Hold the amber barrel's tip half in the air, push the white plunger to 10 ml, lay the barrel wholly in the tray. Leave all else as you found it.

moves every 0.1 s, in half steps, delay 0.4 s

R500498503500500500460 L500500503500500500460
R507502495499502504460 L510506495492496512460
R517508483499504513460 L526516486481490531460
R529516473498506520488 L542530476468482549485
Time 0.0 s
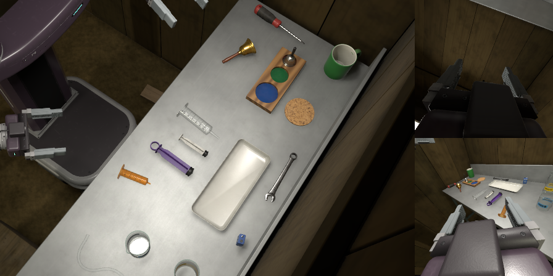C568 R430791366597517519519502402094e372715342 L507750428566516426572516568094e454674476

R539524465499508526500 L553546467457474564500
R544530459499512528500 L553560458451470571500
R544534459499514528500 L546566453450466573500
R543536463498514527500 L538570451451464571500
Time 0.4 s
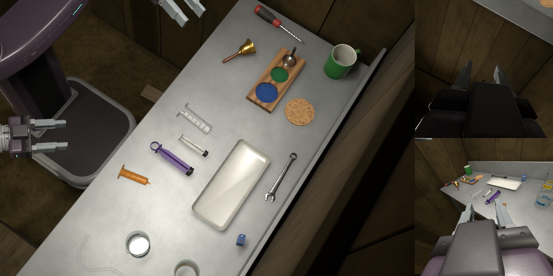C568 R433792363596523517517503401046e375713342 L510752426567519428565533569046e456675474

R543536466496514526500 L528574450449462570500
R542536470496514526500 L519578448449458567500
R544538474497516524500 L512580447449456567500
R544540477496518523500 L502584446449456567500
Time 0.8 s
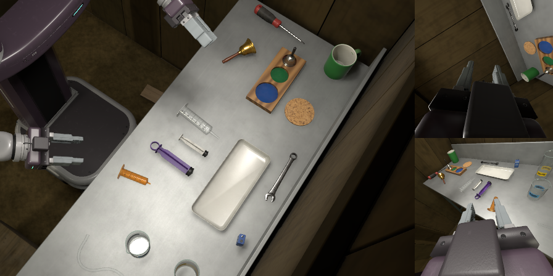C568 R441798356591539510509505401046e388708345 L521763417569528433527575560046e466681464

R546540481497518521500 L495586448449454564500
R546540490497518519500 L484588449449450561500
R546542496497520519500 L475590449450448560500
R544542501498520517500 L468592451450446560500
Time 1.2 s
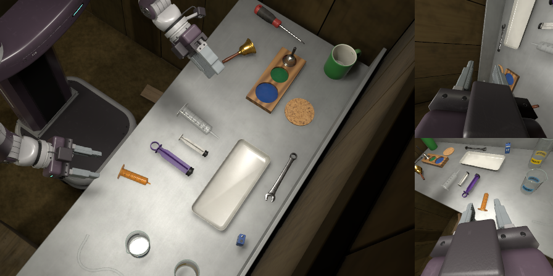C568 R451806349584555501498504400046e402707349 L526780405570540441470592526046e472691451

R543542506500520516500 L461592453450446560500
R542542513499520513500 L452594458453444557500
R541542520501520511500 L445594463454442555500
R533536521502516510500 L448578471460452545500
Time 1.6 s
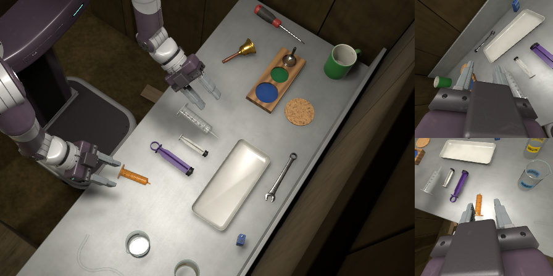C568 R462816346575566489485501401046e416709355 L523800393569551448431568476046e472704437

R521524518500512506500 L463554481474466530500
R511510512500508503500 L478530492486480517500
R503504508 L489512498493492508500
R500500503
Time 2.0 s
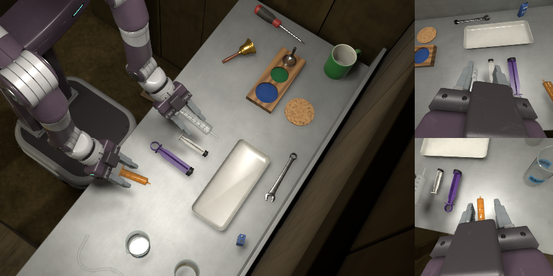C568 R473826348565573479469500405046e428715363 L513822382564563456435514426046e467718425

hold
hold
hold
hold
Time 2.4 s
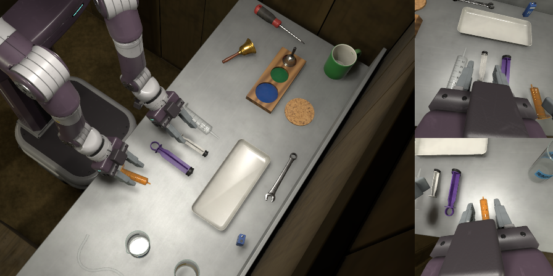C568 R475829350562575477464500407046e433718368 L509828380562566458444500417046e464724421

hold
R499496504 L499496504
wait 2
R502500501500500500492 L499500502500500500486
R508512499 L503516500
R517526499498500499500 L507534498
R521540500 L510550498
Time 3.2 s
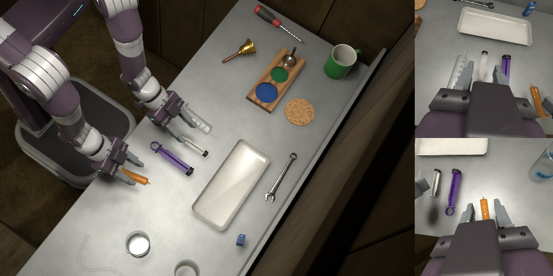C568 R475828350562575477465500406046e433717368 L509828380562566458444500417046e464724421

R521546500498502499500 L510556498
R513536501 L504544501498498499500
R503522503 L500524503
hold
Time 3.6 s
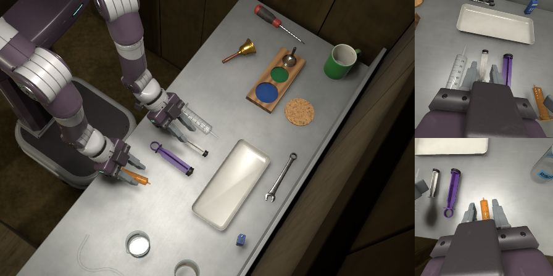C568 R477832350563574477465500406038e434721368 L510832380562566458444500417032e465727421

L497500503
hold
R499500502500500500462 L499500502500500500468
hold
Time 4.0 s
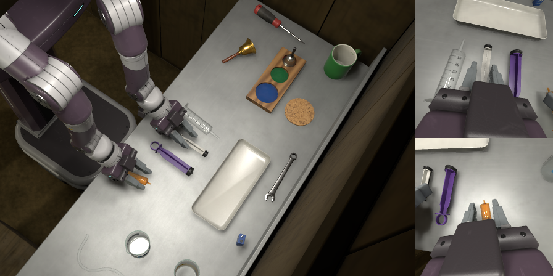C568 R481840349563574476464500407038e437729368 L511841379563566458444500417032e466737420

hold
hold
hold
hold
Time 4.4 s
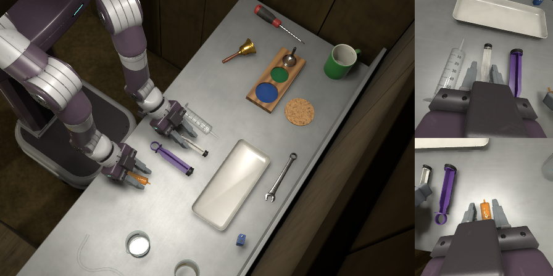C568 R480840350563574476464500407030e437729368 L511842379563566458444500417030e466737420

R499486502 L500488503
R500474503 L499476502499500502500
R503464503504500498500 L495462503496500505500
R509456505511502496500 L490452502493498508500
R517454507522506496500 L480446501487494512500
R525460508531508495500 L472444502480492520500
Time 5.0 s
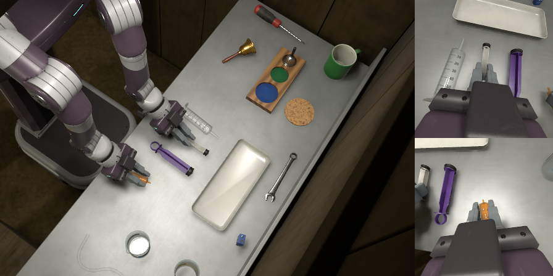C568 R480839350563574476464500407022e437729368 L511841379563566458444500417012e466737420

R532470509541510493500 L460450503471490527500
R536480510549512490500 L454456504465488533500
R540484511552514489500 L449460503464488535500
R540486511553514488500 L449462503463488536500
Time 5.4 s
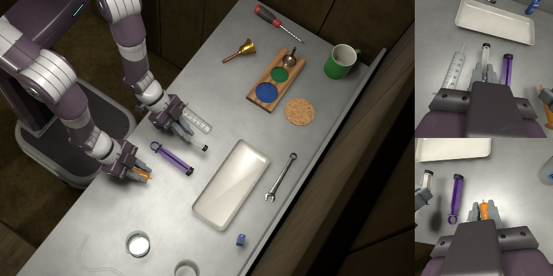C568 R482831351564574481462509408022e435720368 L509832380560567456446492416012e465727422

R540484511553514488500 L449460503460488537500
R540484511555514489500 L449460503460486537500
R541484514555514489500 L448458502460486537500
R539484513552514489500 L448458502460488537500
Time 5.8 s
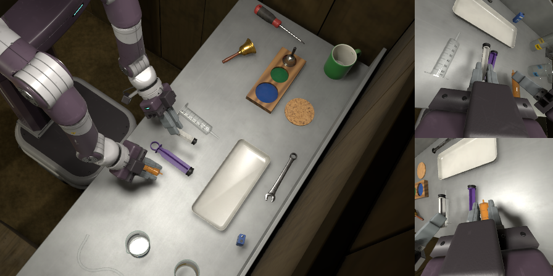C568 R490826353568574500456541420022e435718363 L499822380549567445458462417012e463716426

R536484510546512490500 L450464499463490534500
R529486509539510492500 L454470495468490530500
R520490507528508492500 L458480487475492523500
R513492503518504495500 L460490481481494515500
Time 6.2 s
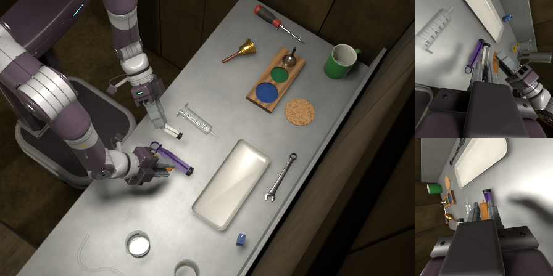C568 R499823355574564521453571447022e436722358 L489814381538561431481432429012e462710431

R506496502511502496500 L469500478489498509500
L476506476
R499498502 L483508483499500502500
L489504491
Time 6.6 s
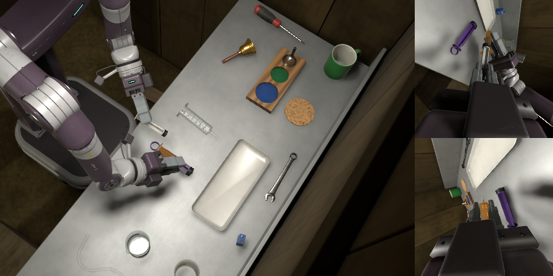C568 R505820357579552532455585473022e437728356 L479808380531552420502416446012e458709431

L495500496
hold
hold
hold
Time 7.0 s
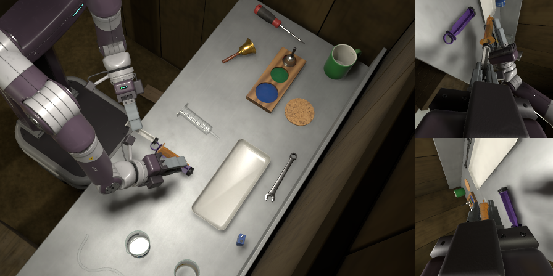C568 R506820357580550534456587478022e437729355 L474808375530549418506413450012e454712428

L500500500
L501502498498502499500
L505504497
L508506494497502497500
L509506492
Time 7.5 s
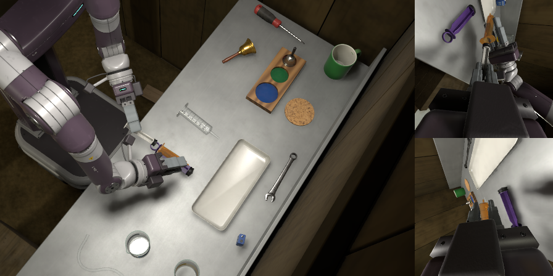C568 R506820357580550534456587477022e437729355 L473809374530549418507413450012e454712428

L511504494498502499500
L514504493
L515504495
L519504493
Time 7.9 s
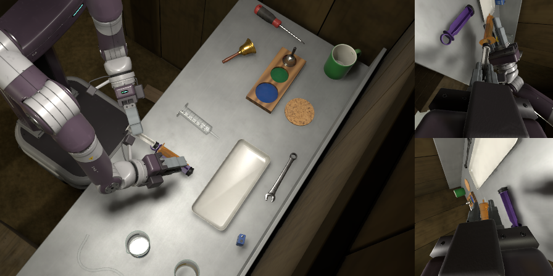C568 R506820357580550534456587477022e437729355 L475811373530548417505413452012e455714427

L522506490
L526510488
L527508487
L527508487
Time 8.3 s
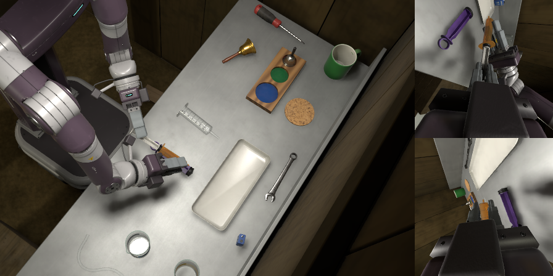C568 R506820356580549534456587477022e437730355 L478812371529547417504412452012e457716427

L525508490
L521506492
L514504496
L507500498
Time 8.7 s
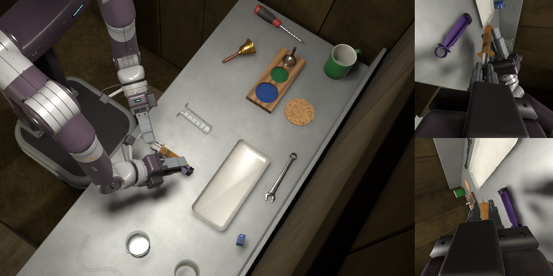C568 R506820357580549534456587477022e437730355 L483814368529547417504413452012e461718427

hold
hold
hold
R497498503500500500529
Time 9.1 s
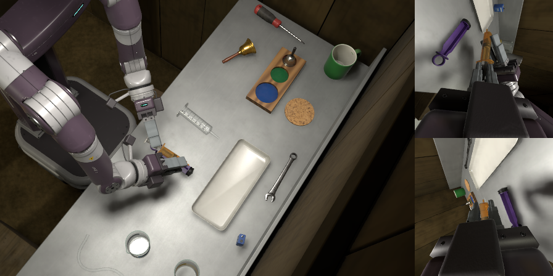C568 R506820357580549534456587477021e437730355 L487815366529547417504412452012e464720427

hold
hold
hold
R494494500
R487490497
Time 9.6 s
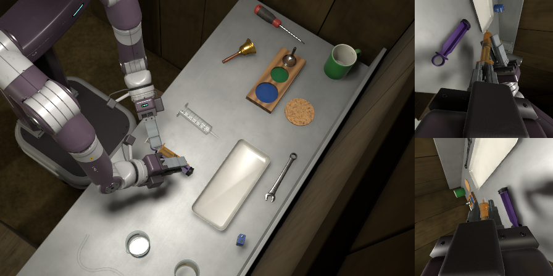C568 R506820357580549534456587477023e437729355 L487815366529547417504413452012e464720427

R475482492 L500496506
R461474487 L504490511
R449466482 L512482516500502497500
R442462478 L521478518501506493500
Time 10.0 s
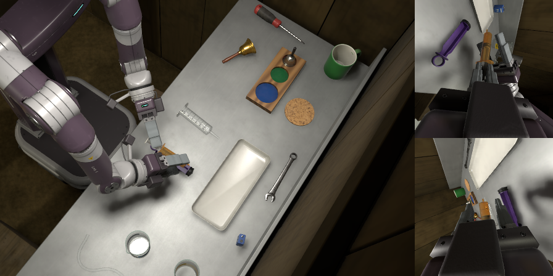C568 R506820357580549534456587477050e437729355 L487815366529547417504413452012e464720427

R440460477 L531480516505512486500
R445464478 L538486515508520478500
R455470485 L544492507512526471500
R468478491 L547500498513532464500
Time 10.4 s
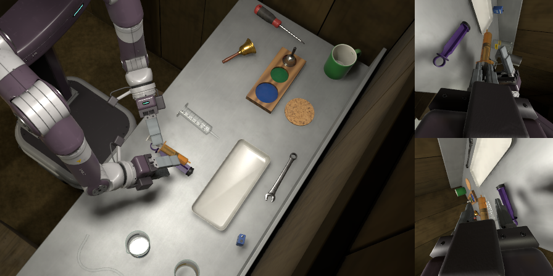C568 R498815353580550533456587477050e432723352 L489813368529547417503413452012e465719428

R483486495 L545506494514534459500
R493494499 L545508494514534459500
L545508494516534461500
L546506493516536461500
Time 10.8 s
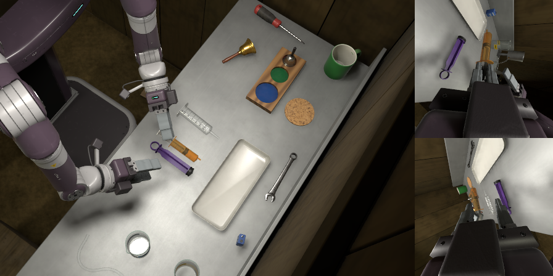C568 R486808349580550533456587477050e424715347 L497810370525548416483417447012e471716433

L546506493514536459500
L545508494514534459500
L546508496514534459500
L546508496516534461500
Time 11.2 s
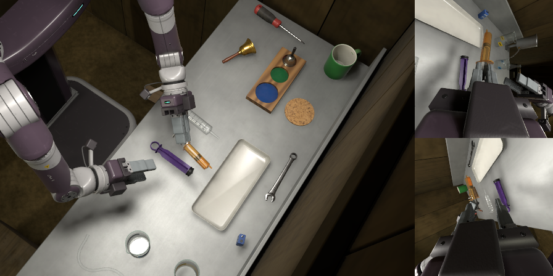C568 R484806347580550534456587477050e422714347 L506812368519550415450431448012e478719436

L546508496516534461500
L545508494514534459500
L548508494514534459500
L548506494514534459500
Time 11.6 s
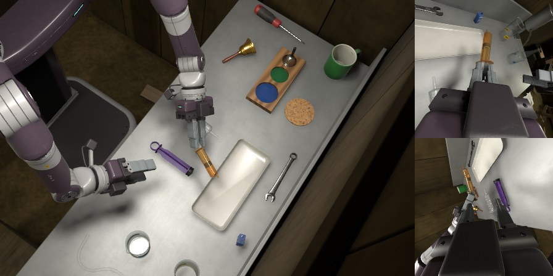C568 R484806347580550534456587477050e422714347 L517814366512555417417460461012e484723437

L548506494514534459500
L546508496514534459500
L544506496513530461500
L538504496511526467500
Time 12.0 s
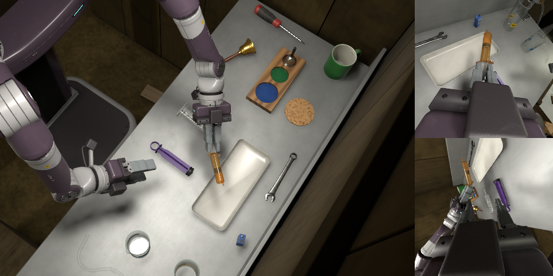C568 R484806348580550534456587477050e422714347 L526817364508561421403486479012e489728437

L530504497508520475500
L518502497505514483500
L508500499504508490500
hold
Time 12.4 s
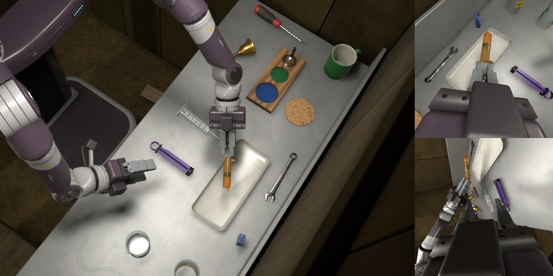C568 R484806347580550534456587477050e422714347 L537819362508567426402521508012e492734437

hold
L497498503498500499500
hold
hold
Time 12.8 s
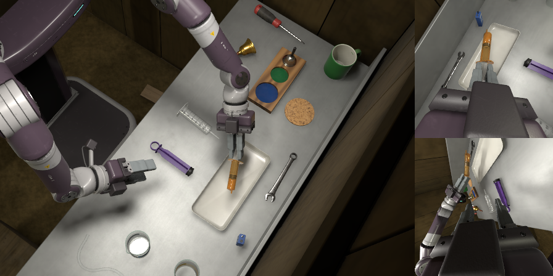C568 R484806348580550534456587477050e422714347 L542820361509569429408533520012e493737437

hold
hold
hold
hold
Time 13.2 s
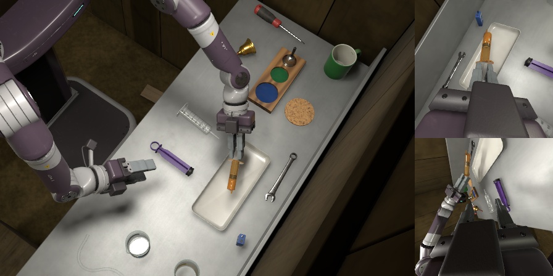C568 R484806348580550534456587477050e422714347 L542820361510570429408534521012e493737437

hold
L496514502
L496532499
L495554496497500500500
L497564495
L495562496497500500500
L498548499
L499532502
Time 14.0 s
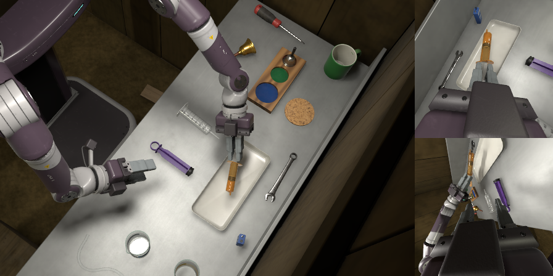C568 R484806348580550534456587477050e422714347 L542825361509570429408534521012e493741436

L497516503
L497504503
hold
hold
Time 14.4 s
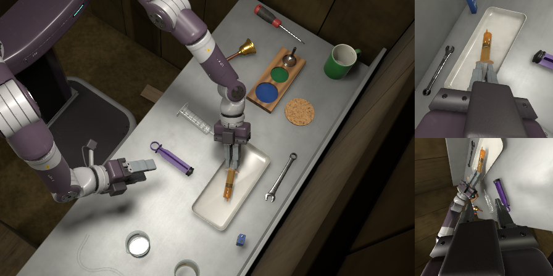C568 R484806347580550534456587477050e422714347 L542836359508569428408533521012e493756436

L497502503503500500514
hold
hold
L497496503500500500500
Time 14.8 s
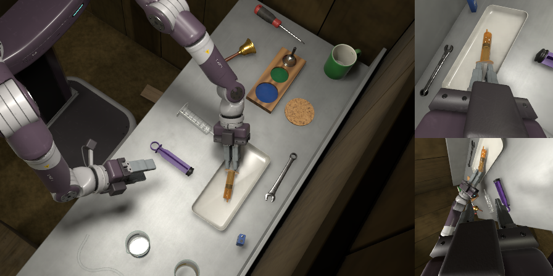C568 R484806348580550534456587477050e422714347 L542838359509568427408534521012e492759437

hold
L497486503
L496474505
L491458511
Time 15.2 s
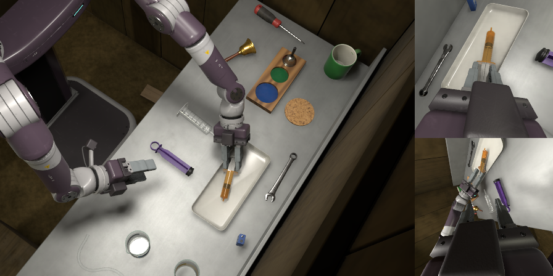C568 R484806347580550534456587477050e422714347 L542839359509569428408534521026e492760437

L484446518500500500523
L468436533
L452434549
L444436558
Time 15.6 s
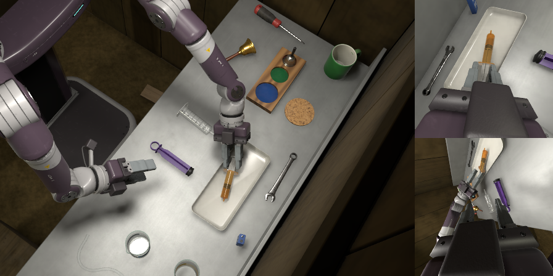C568 R484806348580550534456587477050e422714347 L541836360509568427408534521026e492756437

L443444559
L455458546
L471474530
L484488515
